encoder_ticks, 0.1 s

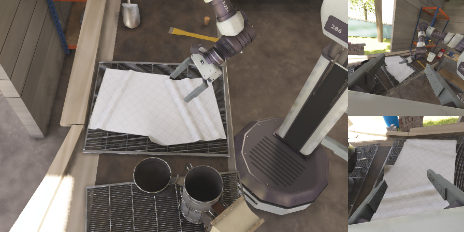R joints 101 35 -145 131 -74 -69 38, 500 -331 127, 72 -27 -64, -37 -93 -3, 104. L joints 49 50 -15 106 -65 39 -116, 488 137 418, 5 -99 -11, -100 -5 -4, 104. Torso joints 808. Camera 1034 143 1056, -39 -37 -84, -71 70 3
3200,2445,398,3543,1211,1260,2480,104,2600,2621,1872,3254,1311,2489,725,104,808

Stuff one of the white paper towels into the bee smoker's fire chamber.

3163,2364,386,3504,1141,1307,2619,104,2591,2622,1870,3253,1313,2490,715,104,814
